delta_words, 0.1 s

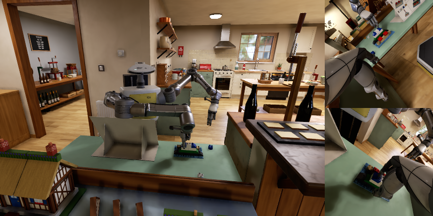R 139 540 939, 2 100 4, 16 -4 99, 26, tips 14 21 134, 16 80 135, 7 47 80, -11 43 71. L 399 524 1287, 0 100 0, 38 0 93, 104, tips 9 10 133, 26 -111 135, 7 -110 135, -11 -43 71. Base. Camera 637, 0 30 95, 100 0 0

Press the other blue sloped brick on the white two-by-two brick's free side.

R down 2 tipnear 1 tipleft 1 open 2t500498500i500504500m500500500r500500500 L left 1 near 2 close 4t500496501i500500500m500505500r500500500 B500500500
